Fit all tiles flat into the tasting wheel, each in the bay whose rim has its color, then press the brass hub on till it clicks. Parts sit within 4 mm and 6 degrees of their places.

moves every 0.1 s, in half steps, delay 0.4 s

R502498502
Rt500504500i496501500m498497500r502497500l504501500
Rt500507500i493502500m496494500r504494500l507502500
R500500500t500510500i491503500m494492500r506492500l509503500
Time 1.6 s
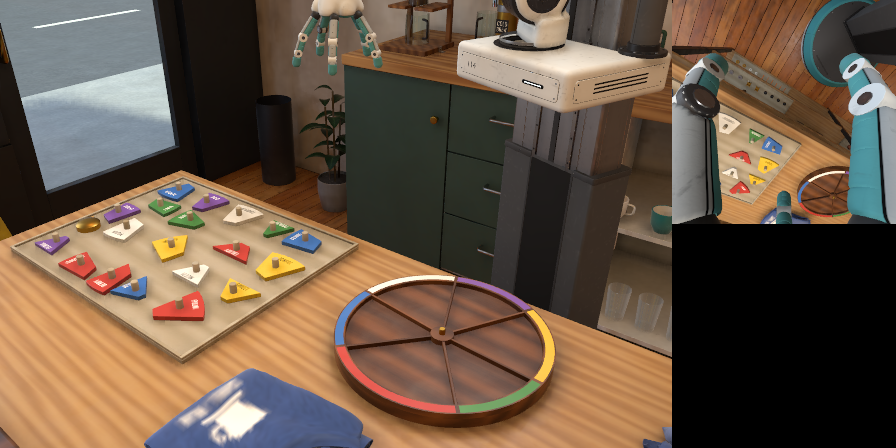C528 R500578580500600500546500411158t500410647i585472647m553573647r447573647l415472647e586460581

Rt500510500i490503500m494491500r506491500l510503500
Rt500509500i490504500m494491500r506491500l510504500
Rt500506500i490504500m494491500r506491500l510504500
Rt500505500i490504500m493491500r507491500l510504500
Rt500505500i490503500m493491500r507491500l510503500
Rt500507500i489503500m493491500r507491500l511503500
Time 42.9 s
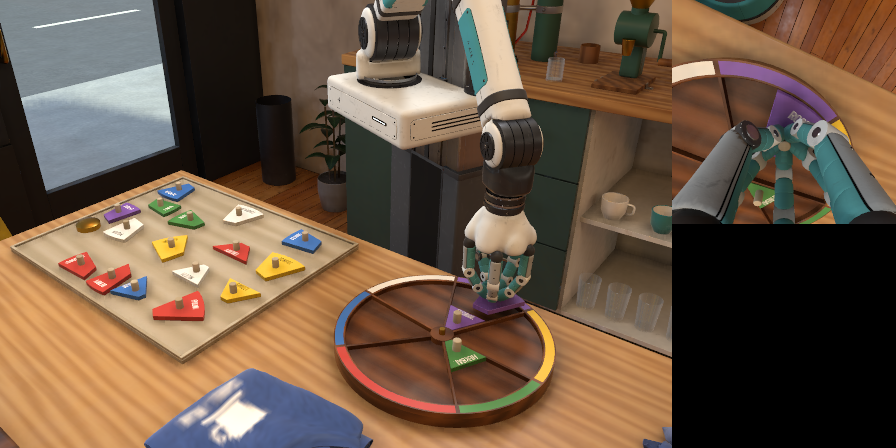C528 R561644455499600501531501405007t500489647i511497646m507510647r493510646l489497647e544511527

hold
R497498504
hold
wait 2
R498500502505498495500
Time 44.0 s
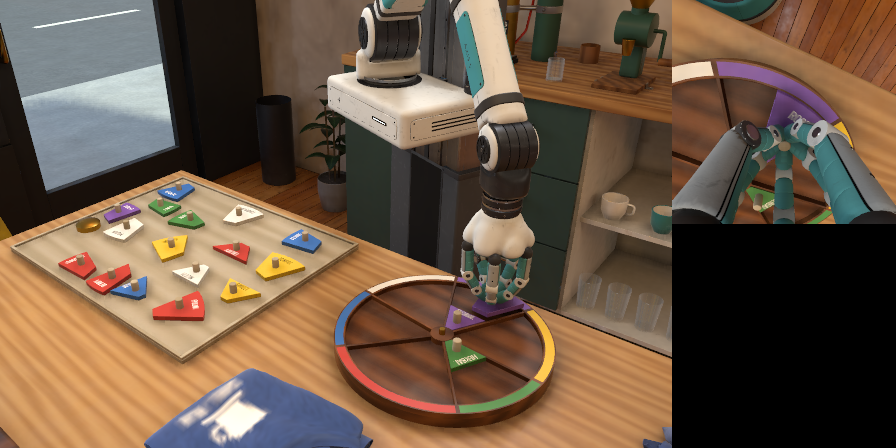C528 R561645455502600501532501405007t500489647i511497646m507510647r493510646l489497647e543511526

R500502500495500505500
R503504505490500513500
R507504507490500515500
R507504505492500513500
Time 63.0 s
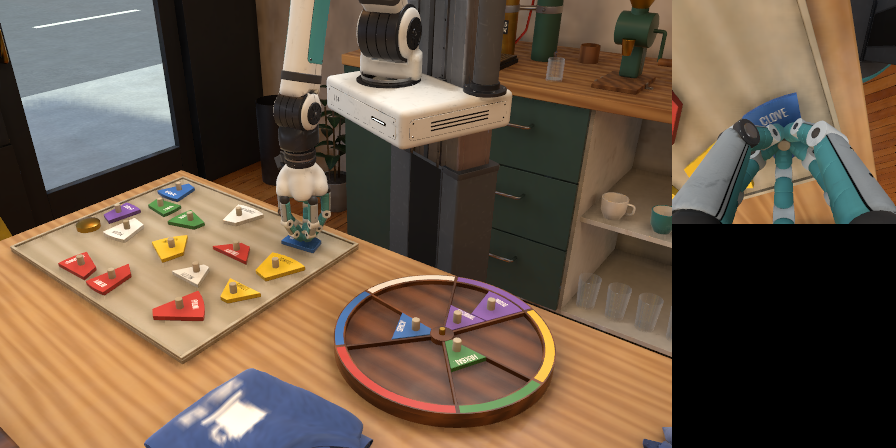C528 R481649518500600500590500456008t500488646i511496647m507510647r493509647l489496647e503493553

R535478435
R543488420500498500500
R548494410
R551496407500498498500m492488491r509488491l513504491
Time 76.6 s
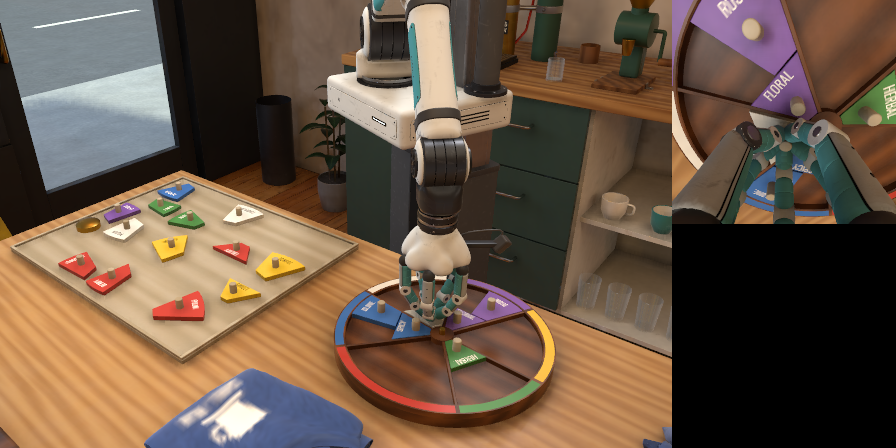C528 R536648449500600500417500444008t500490646i511496646m508511646r493510647l490497647e532514523

Rt500506497i491503495m494492495r506492495l509504495
Rt500500501i499500500m500499500r500499500l501500500
Rt500499500i501500500m500501500r500501500l499500500
Rm500501500r500501500
Rt500499499i501500499m500501499r500501499l499500499
Rm501501499r500501499
Rt500496499i504499499m502503499r498503499l497499499
Ri503499500m503503500l496499500
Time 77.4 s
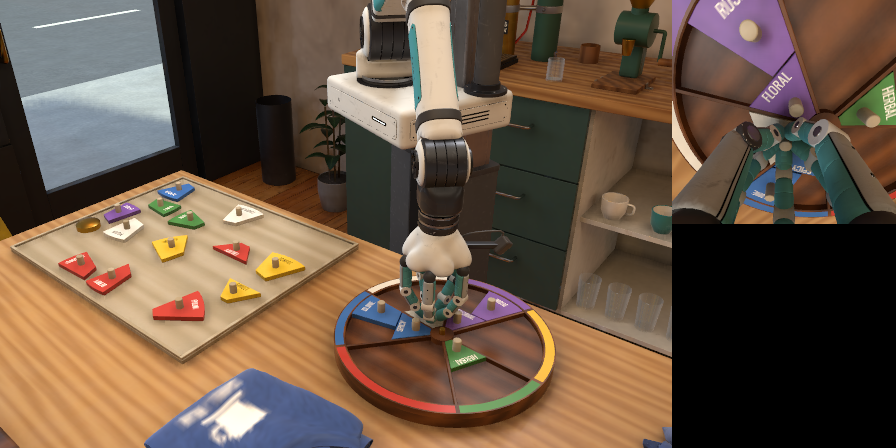C528 R536648449500600500417500444011t500488647i513496647m509512647r492511647l488497648e532514522

Rt500497500m501502500r498502500l496499500
Rm500500501r499500500l497499500
R500492502i499500501m499498501l499499500
R500482502t500499500i499500501m499498500r501499500
R497470504
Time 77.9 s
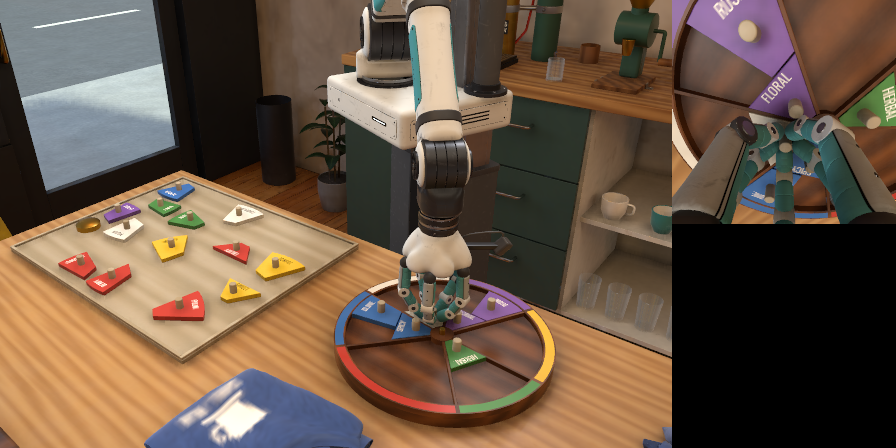C528 R536648449500600500417500444017t500485646i515495646m510514646r491514646l486496647e532514522

R495464507
R481464515500498500500t500496500i503499500m502502500r498503500l497499500
R463470527500496500500i504499500m502503500
R441476539500496500500l497499500
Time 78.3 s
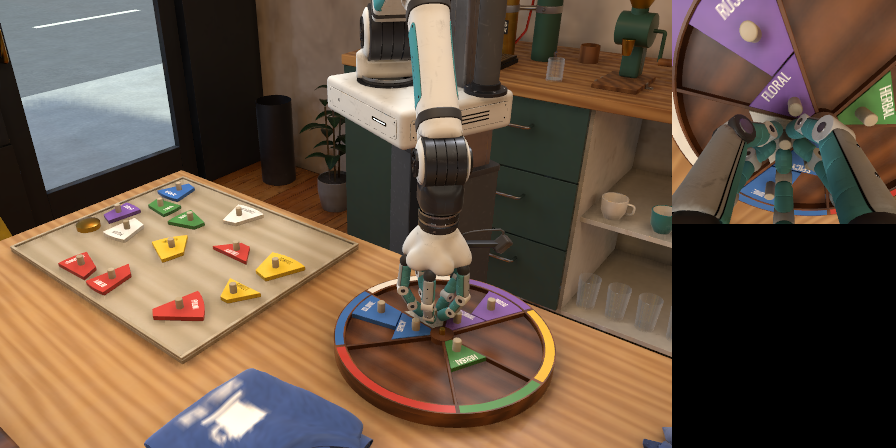C528 R536647449500600500417500444018t500484647i516495647m510514647r490514646l484495647e532513523

R419484554500494500500
R405492564502492500500
R398496569502492500500
R396498571500492500500
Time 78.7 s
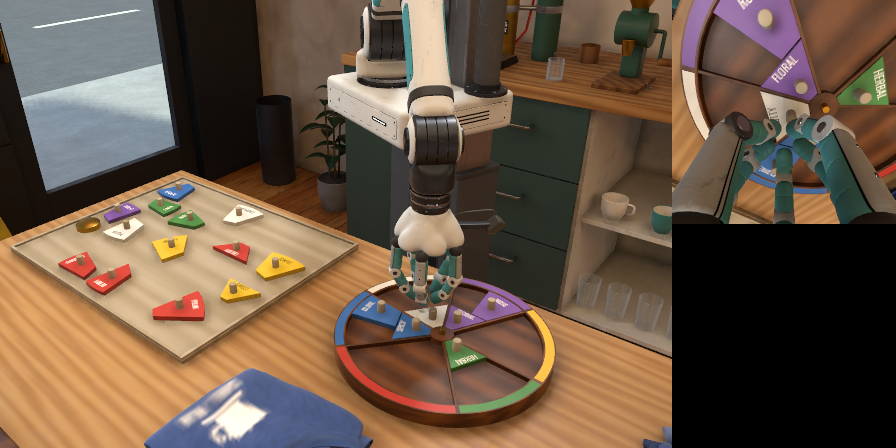C528 R532640452500600500418500443021t500481646i517495647m511515647r489515646l482494647e530508527

R396498571500492502500
R396498573502492502500
R396498571502492500500
R396498571500492500500
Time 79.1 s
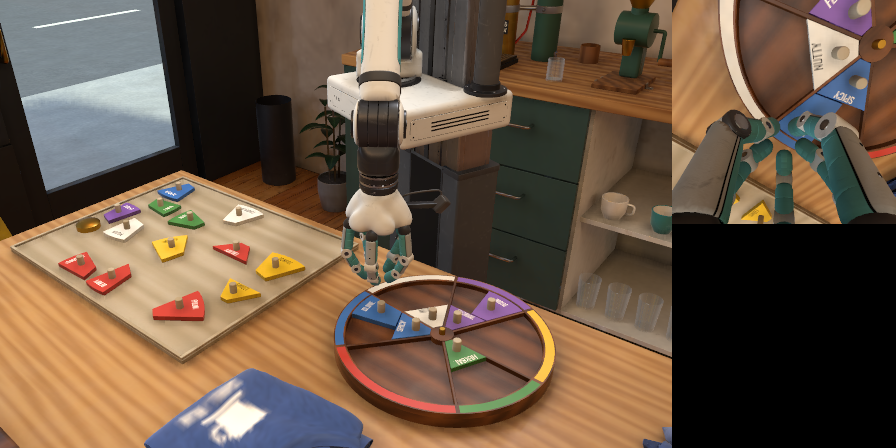C528 R512638464500600500421500438024t500480646i519494647m512516647r488516646l481494647e520501535

R398498571500492502500
R398496571500492502500
R396498571502492502500
R396500571502492502500
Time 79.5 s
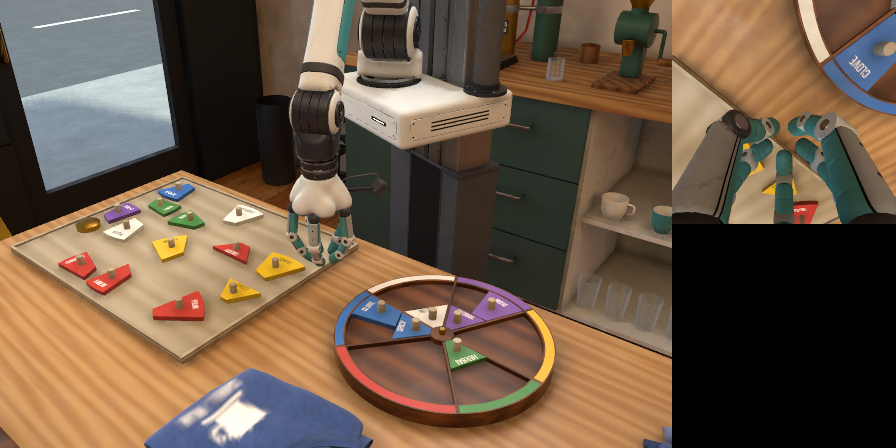C528 R489638480501600500425501434025t500480646i519494647m512516647r488517646l481494647e510497542

R396498571500492502500
R396498571500492500500
R396498571502492500500
R396498571502492502500
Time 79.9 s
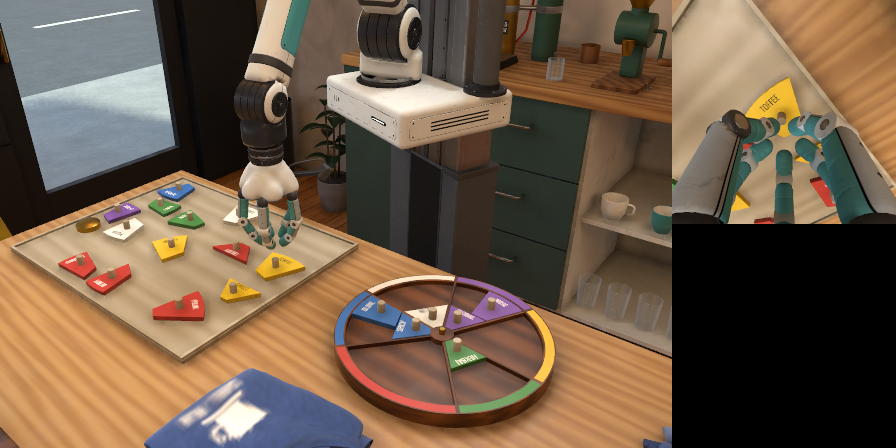C528 R466638495501600500429500429025t500480646i519494647m512516647r488517646l481494647e500496549

R396498571500492502500
R396498571500492502500
R396498571502492502500
R396498571502492502500
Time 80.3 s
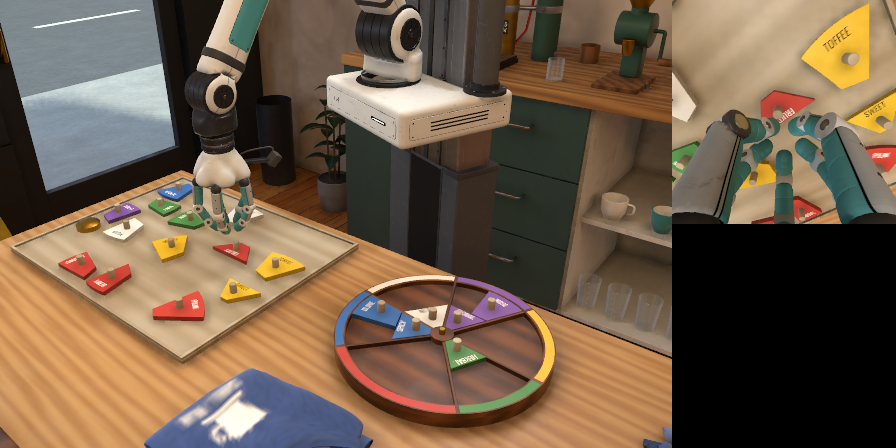C528 R443638510501600500434501425025t500480646i519494647m512516647r488517646l481494647e490497556

R398500571500492502500
R398502571500492502500
R396502571502492500500
R398504569502492500500
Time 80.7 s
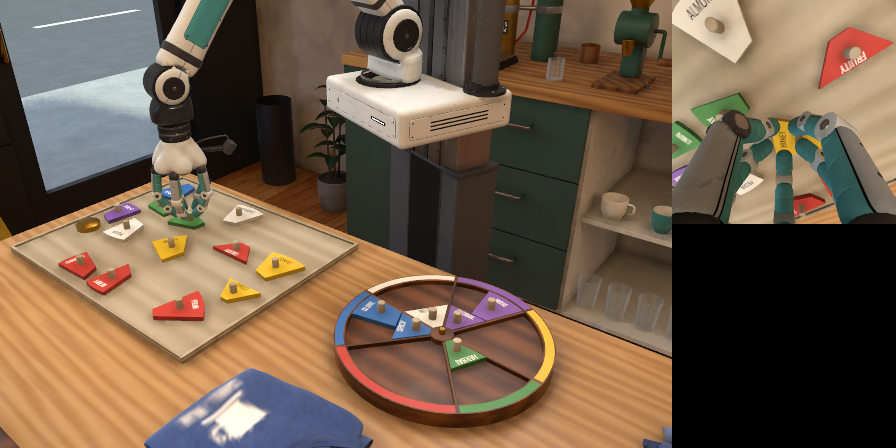C528 R420638525501600500439500421025t500480646i519494647m512516647r488517646l481494647e479500562

R403508566500494502500
R416510558500494502500
R434512546500494502500
R457510532
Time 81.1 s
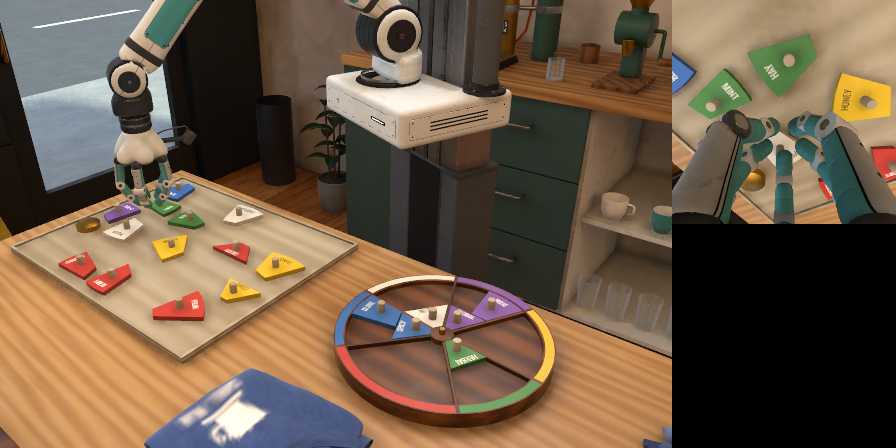C528 R397638540501600500444500417025t500480646i519494647m512516647r488517646l481494647e467507569

R477508517
R491504507
hold
hold
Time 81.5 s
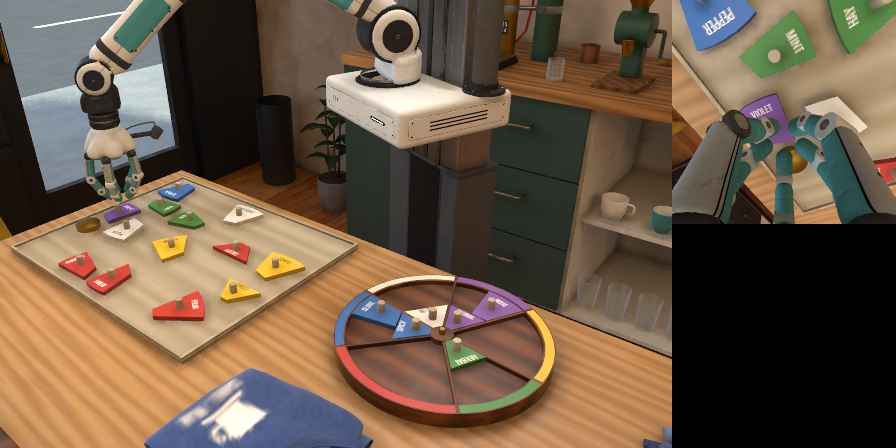C528 R379641553501600500448500415025t500480646i519494647m512516647r488517646l481494647e458517574

hold
hold
hold
R504498501
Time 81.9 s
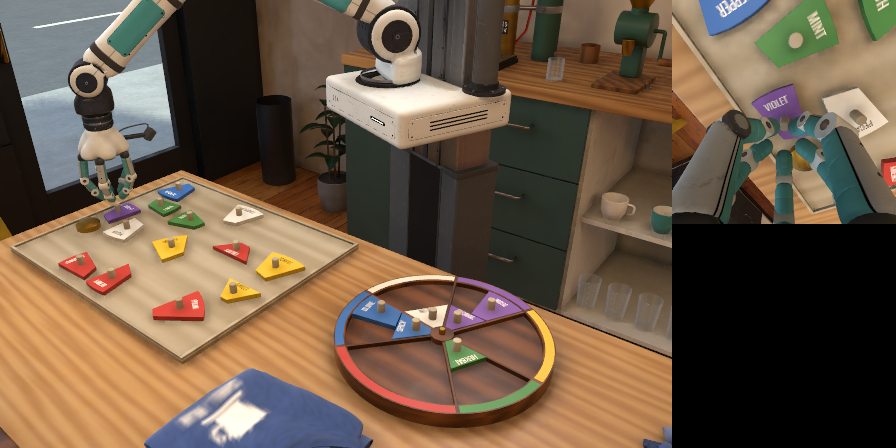C528 R375642555500600500448500414025t500480646i519494647m512516647r488517646l481494647e456520575

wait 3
R502506502
R502514502
R502524502
R502528502
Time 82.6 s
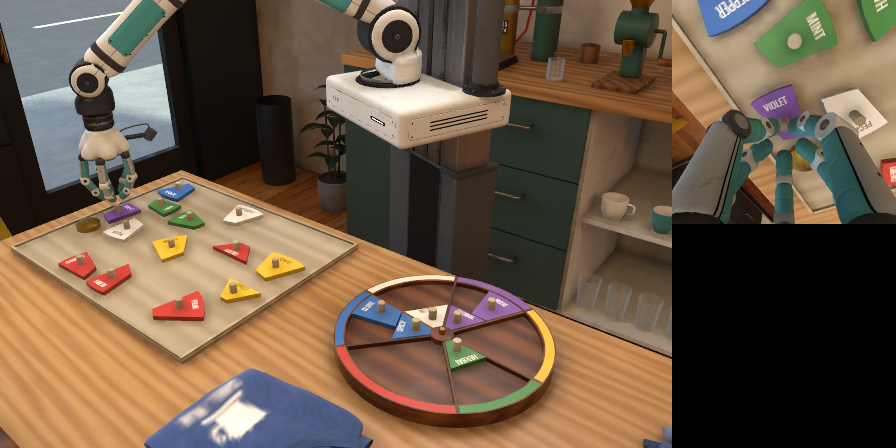C528 R376642555500600500448500414025t500480646i519494647m512516647r488517646l481494647e456519575

R502524502
R502516502
R502510500
R502506500t500502500i498500500m499499500r501499500l502501500
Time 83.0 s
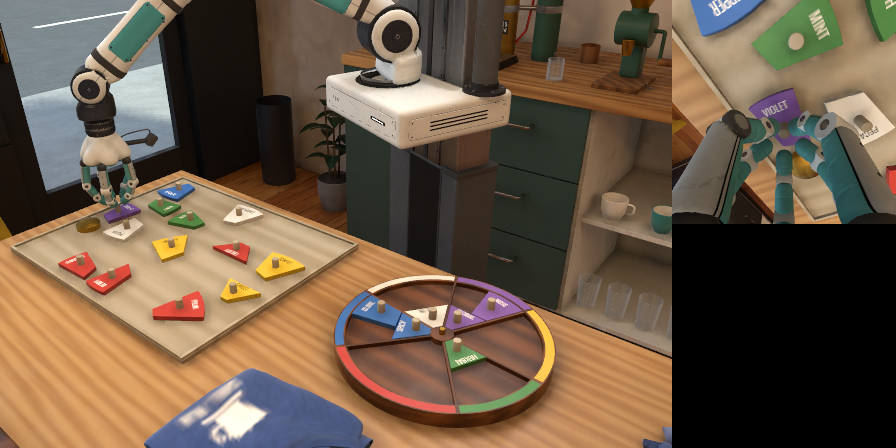C528 R376646555500600500448500414025t500480646i519494647m512516647r488517646l481494647e455521575

Rt500505500i494501500m497496500r503496500l505502500
hold
Rt500505500i494502500m497496500r503496500l505502500
Rt500505500i494502499m497496500r503496500l506502500
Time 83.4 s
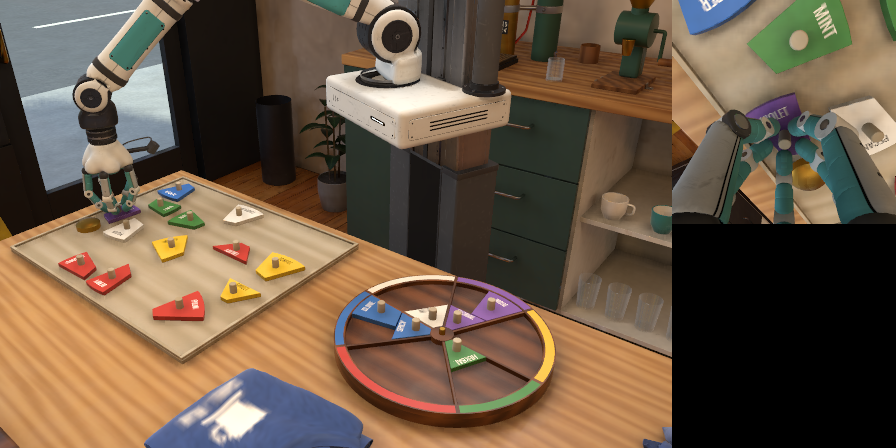C528 R376650555500600500448500414025t500480646i519494647m512516647r488517646l481494647e453524575

Rt500505500i494502499m497496500r503496500l506501500
Rt500505500i494502499m497495500r503496500l506502499
Rt500501499i497501498m499498498r501498498l503501498
Rt500506496i491503494m495493494r505492494l510503494
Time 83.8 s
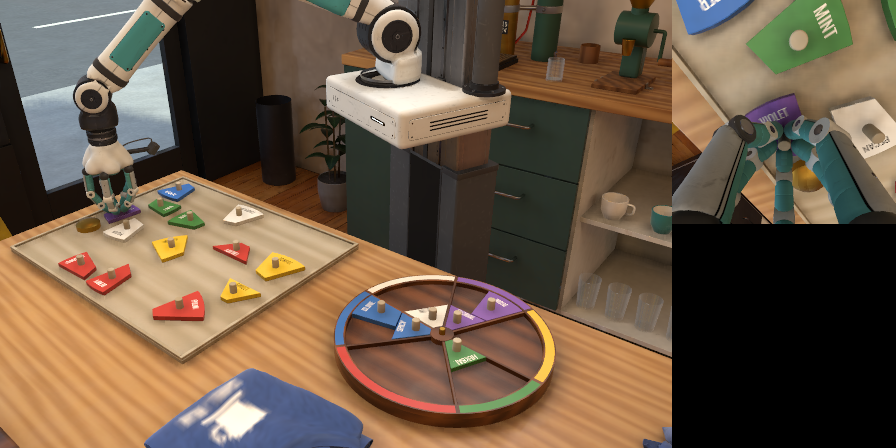C528 R376650555500600500448500414014t500485647i514495647m509513647r491513647l486496647e453524574

Rt500510493i484505489m491487490r509487490l516505489
R500496502t500513492i481506487m489484488r511484488l520506487
R502484502m489485489
R502470500r510486489
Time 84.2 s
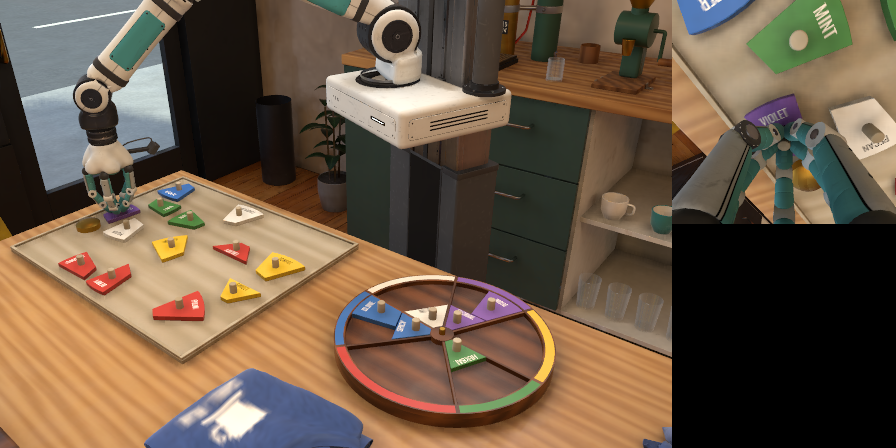C528 R376650555500600500448500414010t500487647i512496648m508511647r492511647l488496648e453524574

R506460499
R513456494
R533460485500498500500
R555468474
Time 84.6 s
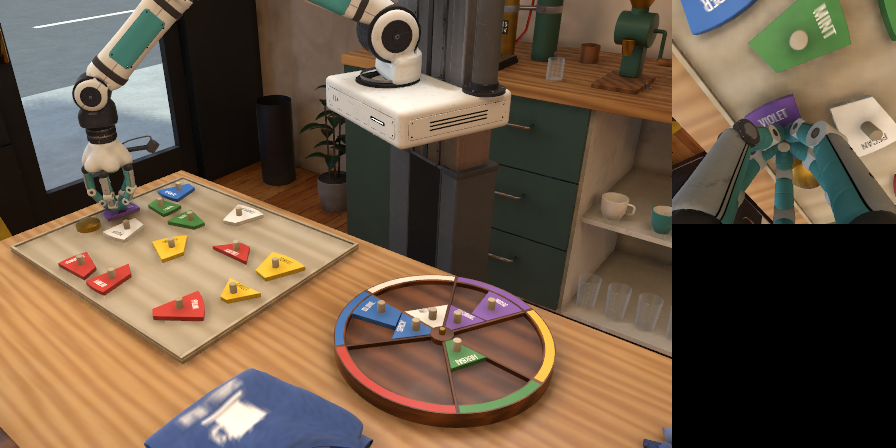C528 R376648555500600500448500414007t500489646i511496646m507509646r493510646l489497647e454523575

R579478460500496500500
R599486449500496498500
R610494444500496498500
R614498443500496500500
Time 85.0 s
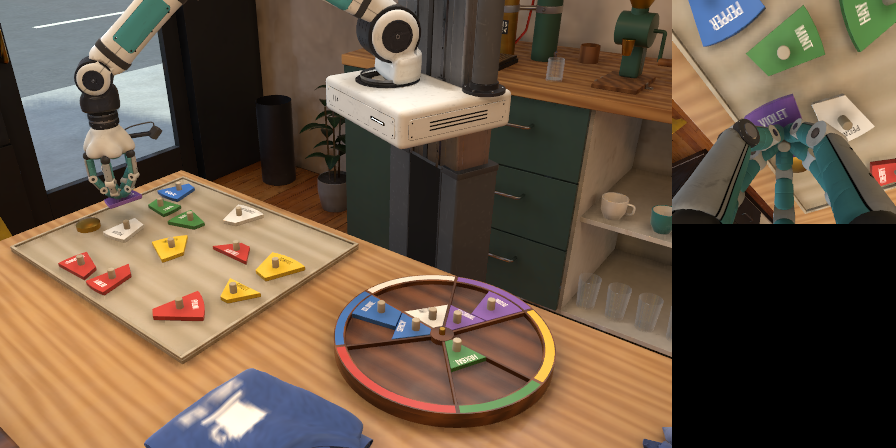C528 R380640553500600500449500414007t500489646i511496646m507509646r493510646l489497647e458516574

R616498441500496500500
R616498441500496498500
R616498441498496498500
R616498443498496500500
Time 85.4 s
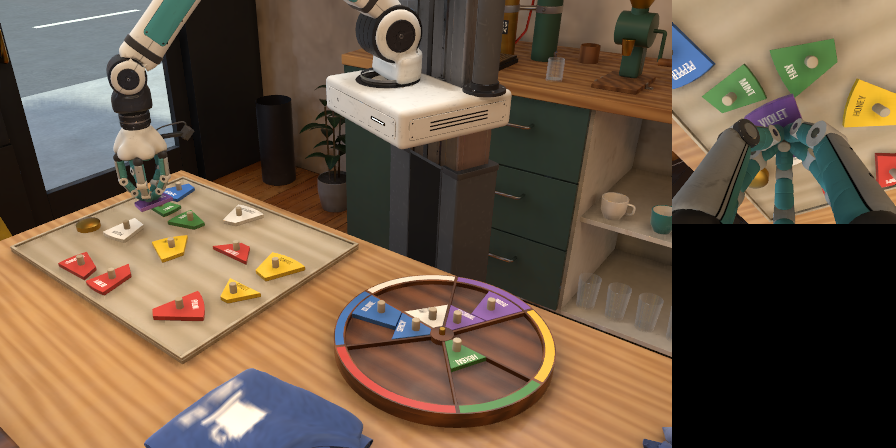C528 R402638541500600500451500413007t500489646i511496646m507509646r493510646l489497647e469506570

R616498443500496500500
R614498443500496498500
R614498443498496498500
R616498443498494498500
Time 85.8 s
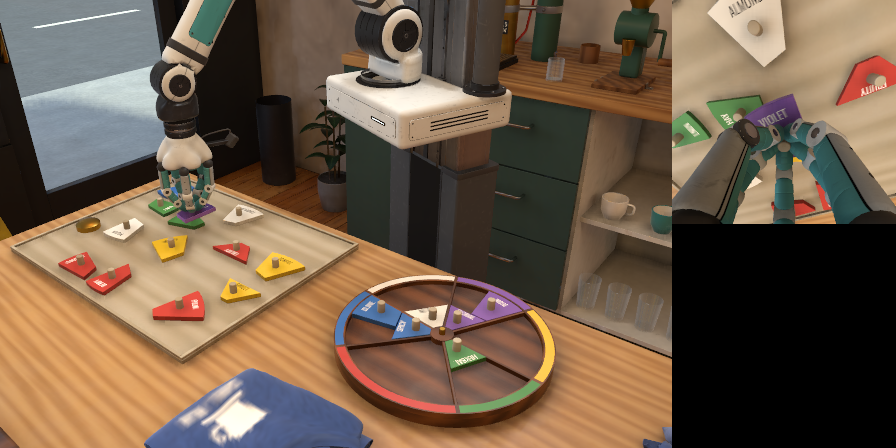C528 R427638528500600500454500411007t500489646i511496646m507509646r493510646l489497647e481498564

R616498441
R614498441498496498500
R614498443498496498500
R614498443498496498500
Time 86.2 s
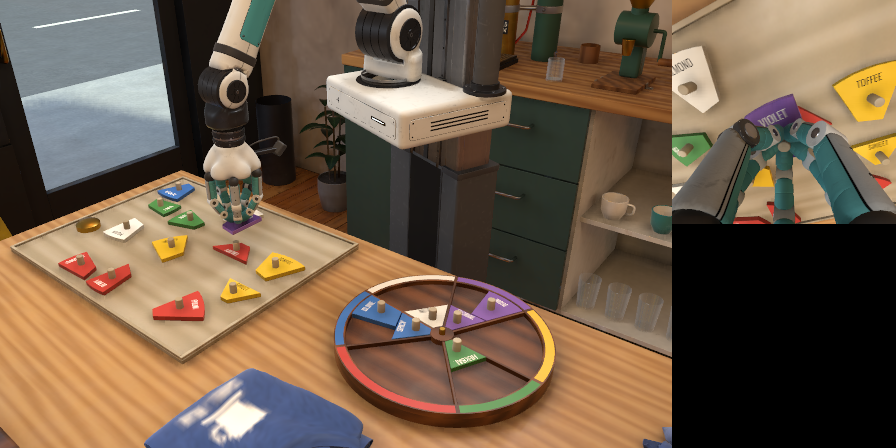C528 R452638515499600500457500410007t500489646i511496646m507509646r493510646l489497647e493493559

R614498441500496500500
R616498441500494500500
R616498441498494498500
R614498441498496498500
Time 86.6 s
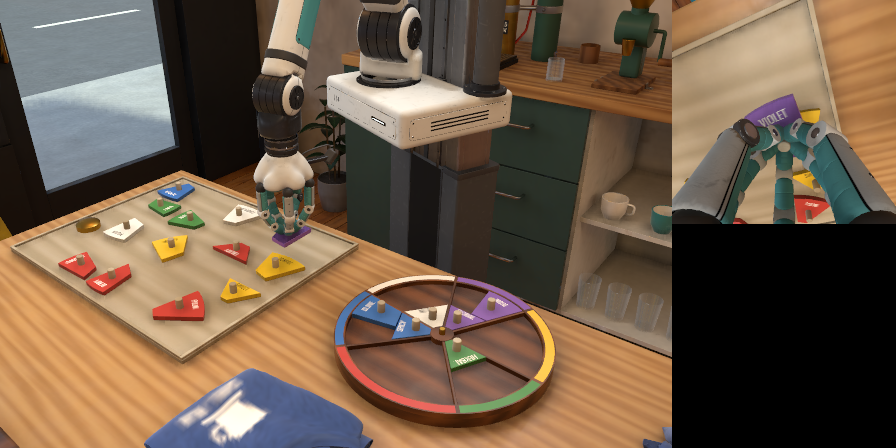C528 R478638502500600500460500408007t500489646i511496646m507509646r493510646l489497647e505492554

R614498441498496498500
R615498439498496498500
R615498439498496498500
R614500441500496498500
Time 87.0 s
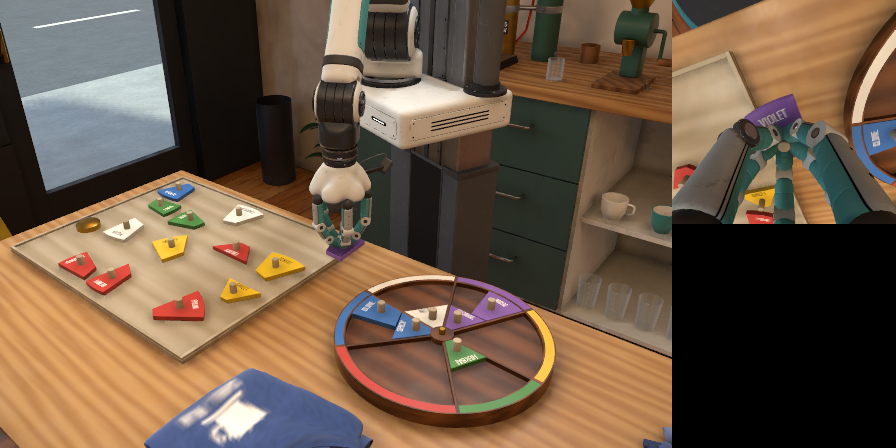C528 R503638489499600500463500407007t500489646i511496646m507509646r493510646l489497647e516492548

R612504443500496498500
R604506445498496498500
R584510454498496498500
R564514467i482507488m489487490r509486490l519504488
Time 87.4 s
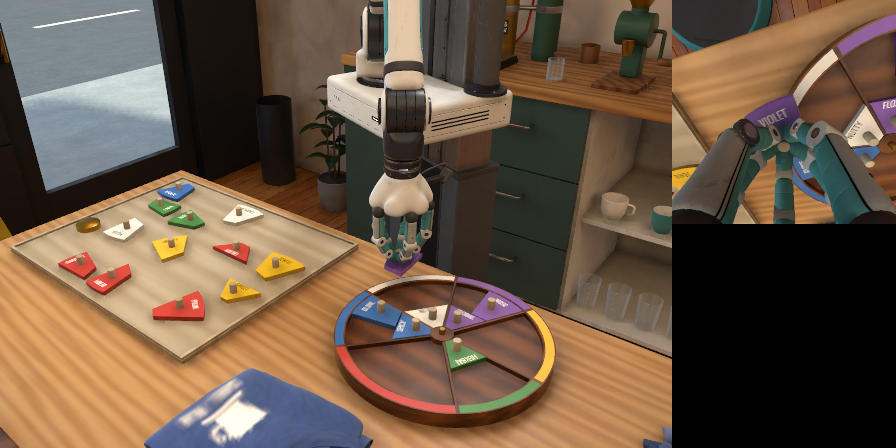C528 R528638475499600500466500406007t500489646i511496646m507509646r493510646l489497647e527496541

R537520482
R517520493
R504516499
R500510500
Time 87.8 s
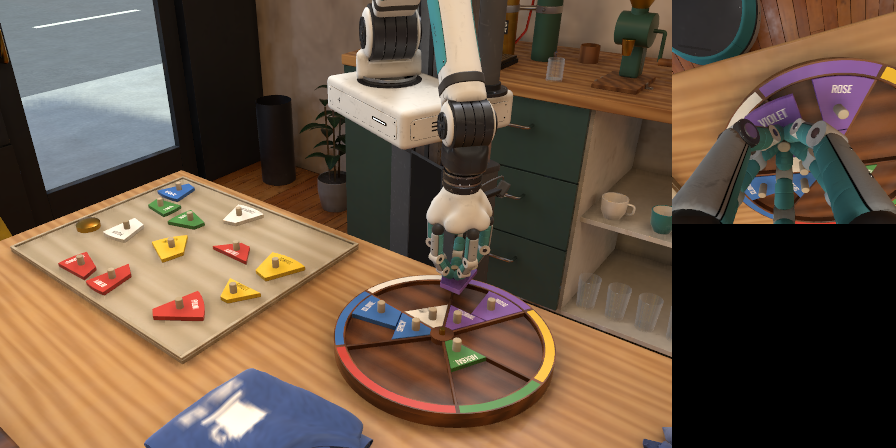C528 R549640464500600500468500405007t500489646i511496646m507509646r493510646l489497647e537502534

R498504500
hold
hold
R500498502
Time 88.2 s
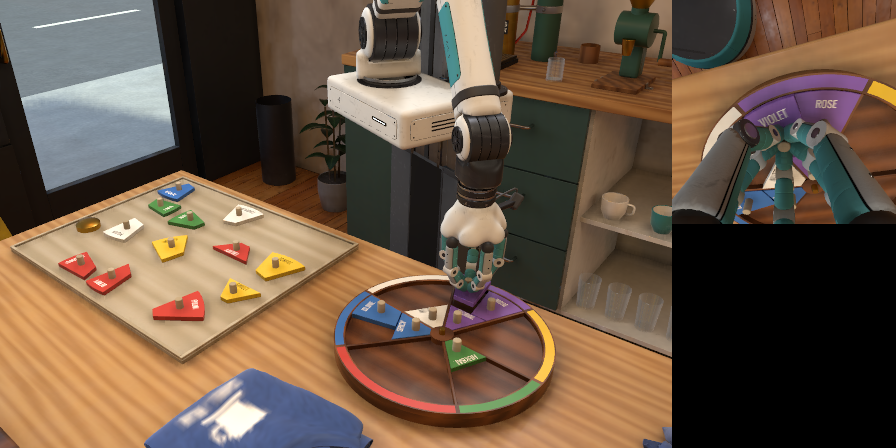C528 R552644463500600500469500405007t500489646i511496646m507510646r493510646l489496647e540506530

hold
hold
hold
R497498504l519505487
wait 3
R498500502507500497500
R496502499513500494500
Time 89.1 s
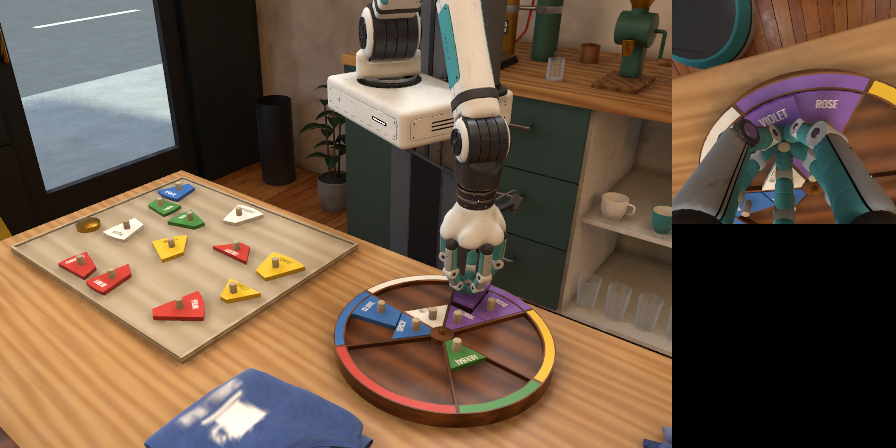C528 R552645463500600500468500405007t500489646i511496646m507510646r493510646l489496647e539506530

R496506497516500490500
R496506497516500490500
R494504497
R497502495
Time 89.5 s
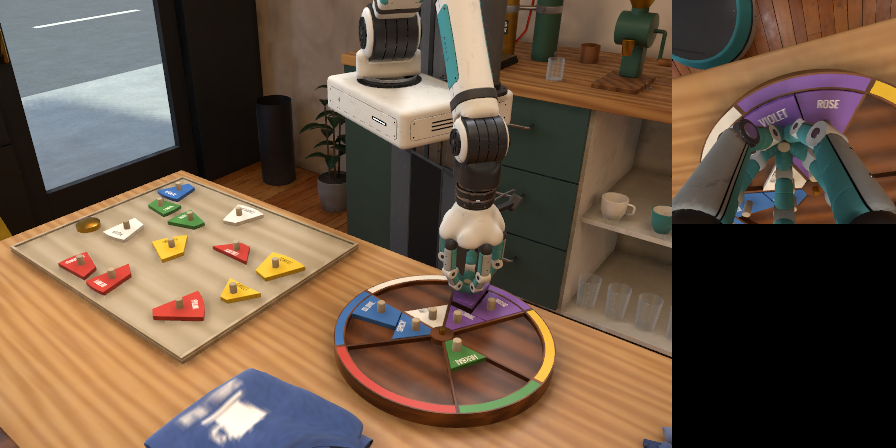C528 R552645463501600502468502405007t500489646i511496646m507510646r493510646l489496647e539507529

R500504502493500503500
R503504507487500508500
R503504509484500510500
R503504507487500508500
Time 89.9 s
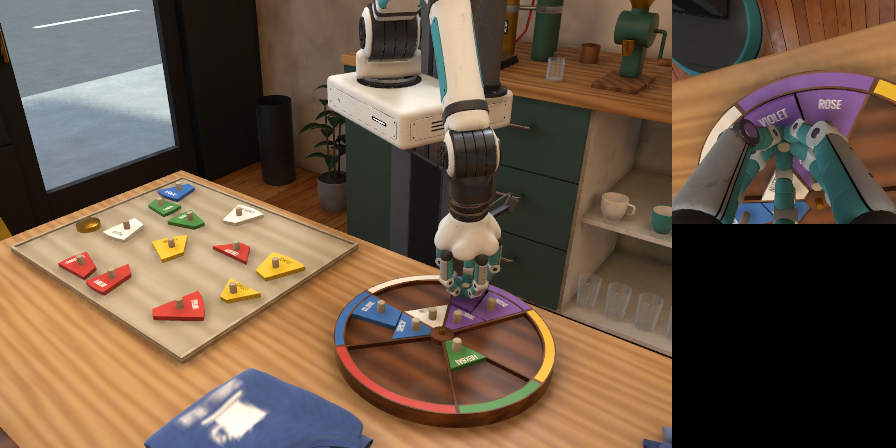C528 R551646462507599512469513406007t500489646i511496646m507510646r493510646l489496647e537511525

R501502504491500505500
R501502504
R499500504498500502500
hold
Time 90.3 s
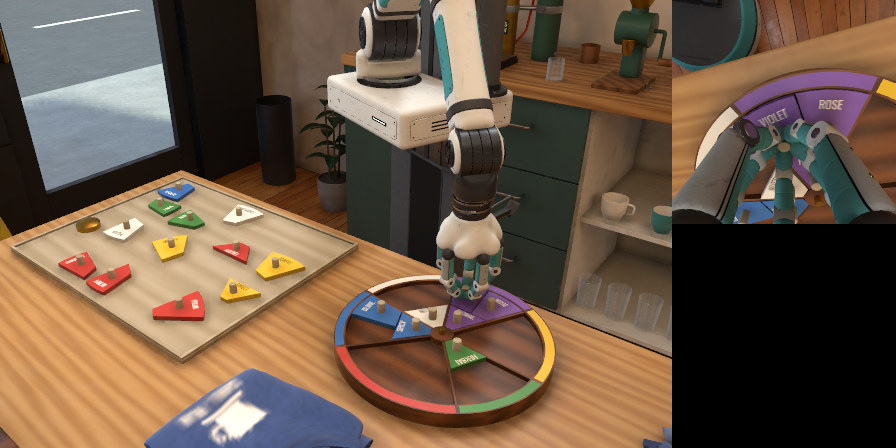C528 R551647462502600504468505405007t500489646i511496646m507510646r493510646l489496647e539509527

R500498502
Ri481506488m490486490l519506488
Rt500509495i485504491m492489493r507490493l514505491
Rt500503498i495502497m497496498r502496498l505502497
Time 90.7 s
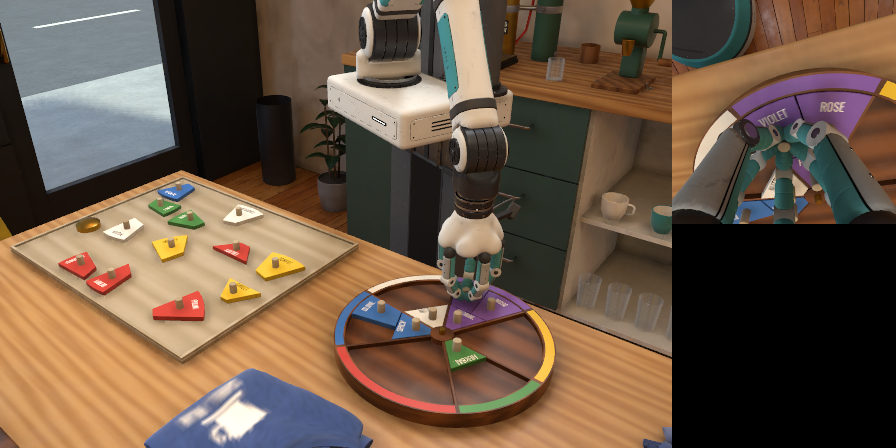C528 R552648462500600500468500405007t500489646i511496646m507510646r493510646l489496647e540508528

Rt500499500i501500500m500501500r499500500l500499500
hold
Rt500499500i501500500m500501500r500501500l500500499
Rm500501499r500501499l499500499
Rt500498499i502499499m501502499r499502499l498499499
Rm502502499
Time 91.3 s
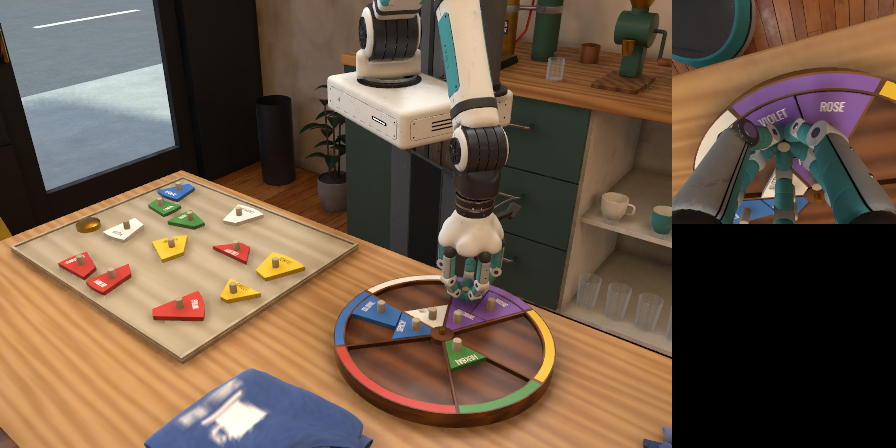C528 R552648462500600500468500405010t500487646i512496647m508511647r492511647l488496647e540508528

Rm501501500
Rt500499500i502500500l498500500
R500496502t500499501r500500501
R500486502
R500476502t500499501r500500501
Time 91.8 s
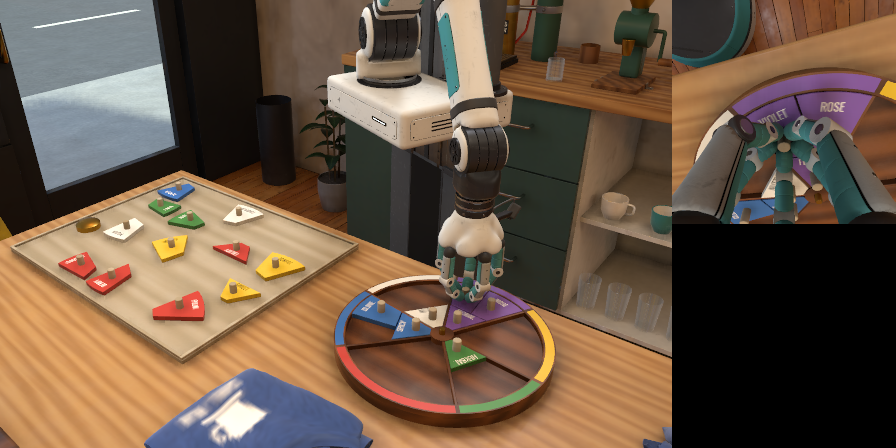C528 R552648462500600500468500405014t500485645i514495646m509513646r491513646l486495646e540508528

R495466505
R490462511t500498500i502499500m502502500r498502500l498499500
R475466520t500496500i504498500m503504500r497503500l496498500
R456474538
R433482554
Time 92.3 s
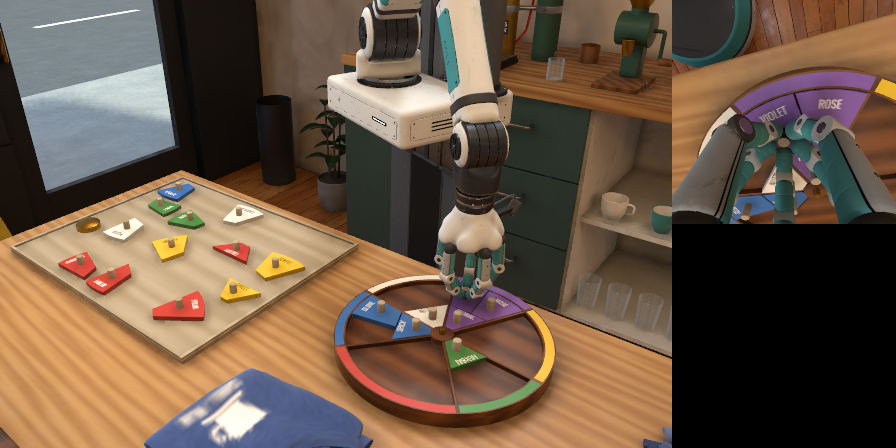C528 R552646462500600500468500405016t500484646i515495646m509513646r491513647l484495646e539507529

R417488566500498500500
R407494575
R405498578
R403500580
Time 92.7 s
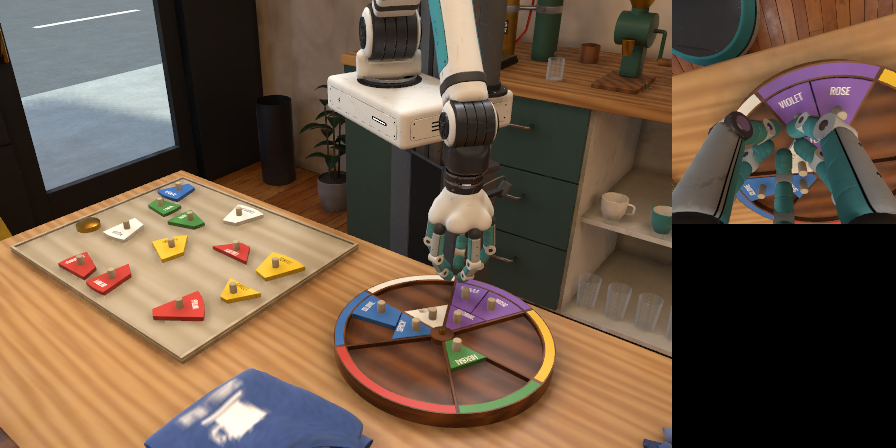C528 R546639467500600500468500405022t500481646i518494646m511516646r489515647l482494646e536501535

R403498580502498500500
R403498580
R403500580
R401500580
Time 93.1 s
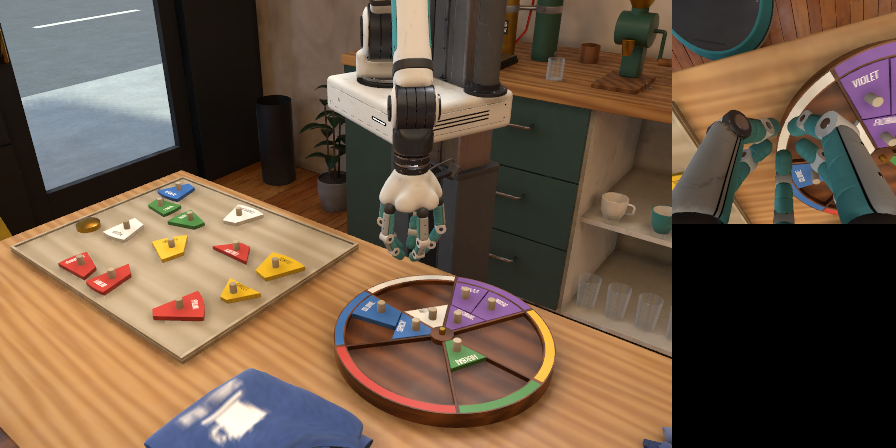C528 R527638482500600500469500405025t500480646i519493646m512517646r488516647l480493646e527494544

R401498578500498502500
R401498580
R401498580
R403500580
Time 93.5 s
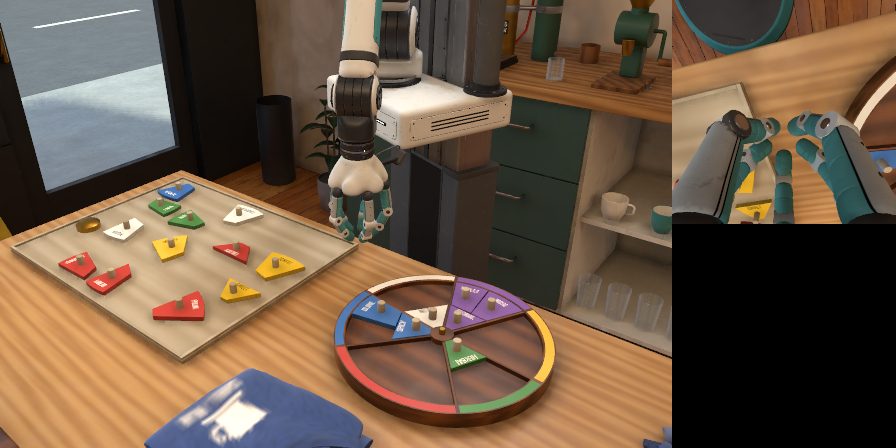C528 R505638499501600500470500405025t500480646i519493646m512517646r488516647l480493646e518489553

R403500580502498502500
R401502580
R401504578
R403506576
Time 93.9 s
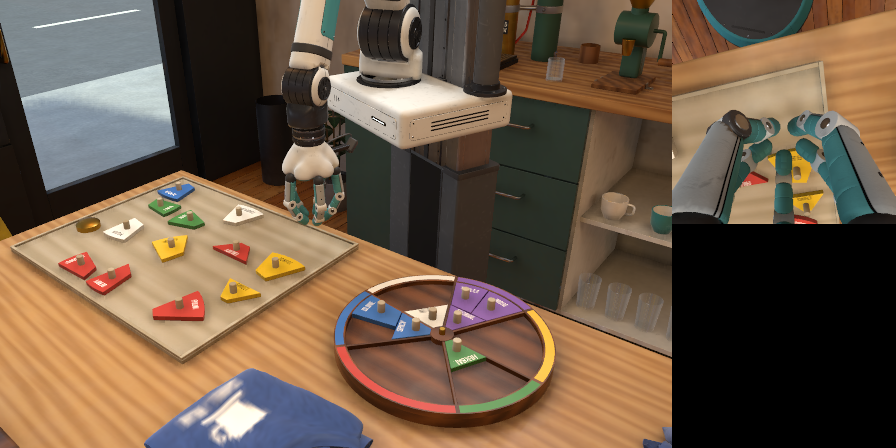C528 R484638516501600499471500404025t500480646i519493646m512517646r488516647l480493646e509487561

R410508573502498502500
R426512559
R445514544
R465510527
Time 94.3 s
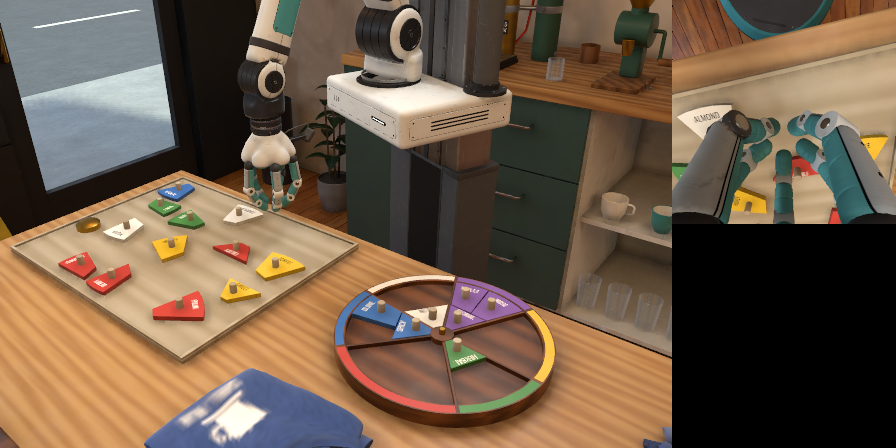C528 R462638533501600499472500404025t500480647i519493646m512517646r488516647l480493646e500487568

R484506514
R495502505
R500500502500500500500
hold
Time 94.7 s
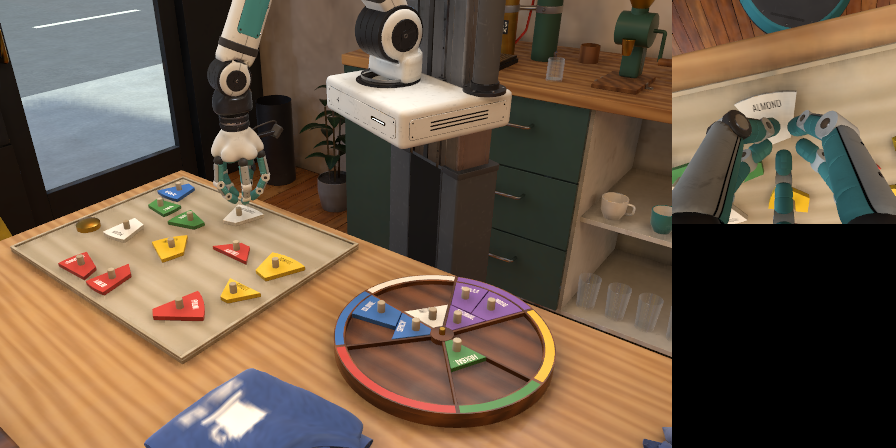C528 R446641546500600500473500404025t500480647i519493646m512517646r488516647l480493646e490490572

hold
R501506504
R501514504
R500524502
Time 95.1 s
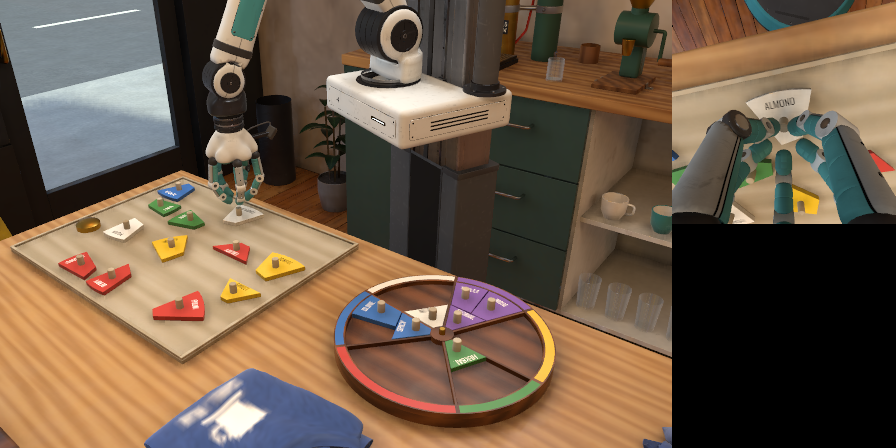C528 R444642548500600500473500404025t500480646i519493646m512517646r488516647l480493646e489491572

R500528502
R502524502
R502516502
R502510502
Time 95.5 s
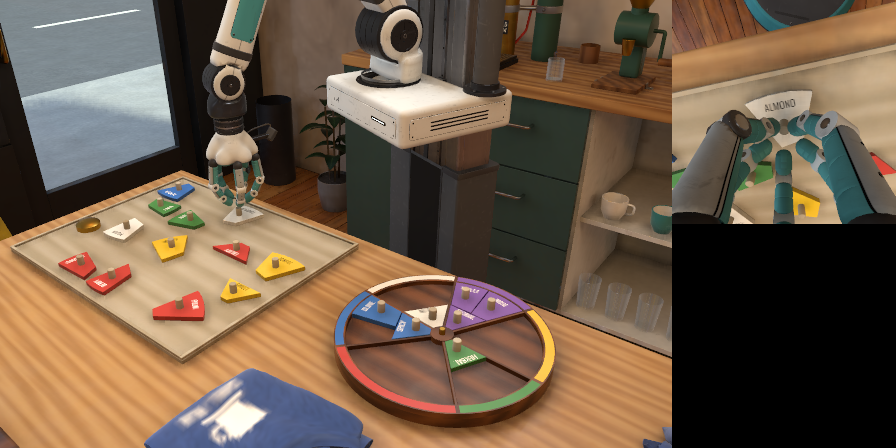C528 R444645548500600500473500404025t500480646i519493646m512517646r488516647l480493646e486493570

R500504502t500502500i499501500m500499500r501499500l501500500
Rt500505500i496502500m498497500r503496500l504501500
hold
Rt500505500i496501500m497497500r503496500l504502500
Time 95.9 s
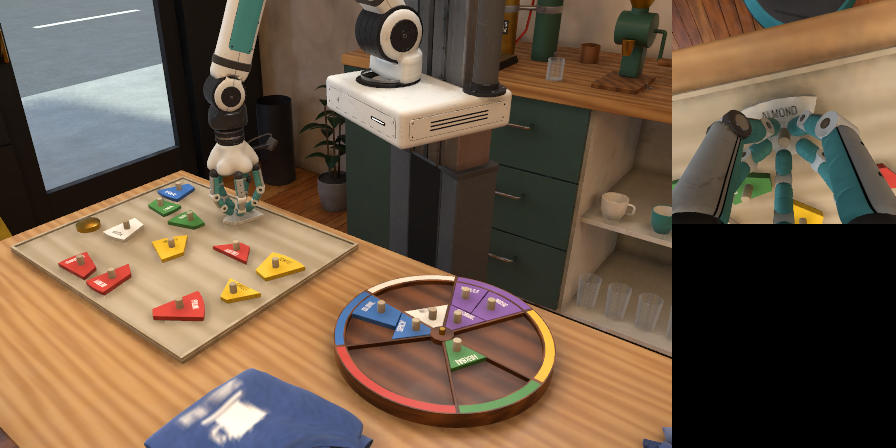C528 R444649548500600500473500404025t500480647i519493646m512517646r488516647l480493646e483495569

Rt500505500i496501500m497497500r504496500l504502500
Rt500505500i496501500m497497500r504496500l504502500
Rt500505500i496501500m497496500r504495500l505501500
Rt500500499i495502500m497496500r500499499l505501500
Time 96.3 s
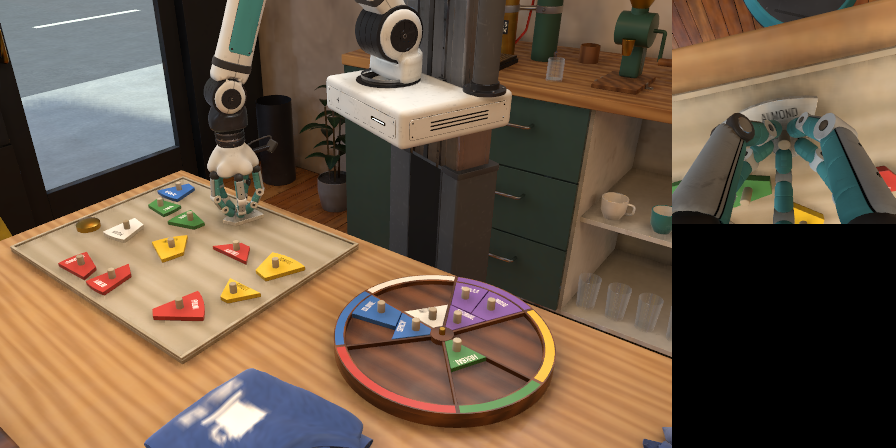C528 R444650548500600500473500404019t500484647i517495646m511515646r490514647l483494646e483495569

Rt500500499i500500499m500499500l505501500
Ri500500499m500500499l506502499
Rt500505498i494502497m497495497r505493497l505502497
Rt500510495i487504493m492489493r509488493l511504492
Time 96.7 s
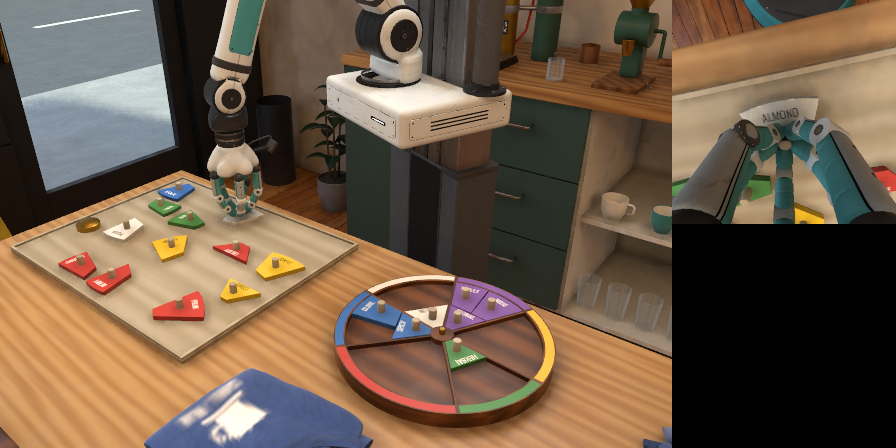C528 R444650548500600500473500404011t500488647i513496647m509512647r493511648l487496647e483495569

R502498502t500511495i485505492m490487492r510486492l512504491
R502486502m491488492r509488492
R502472502
R504460499
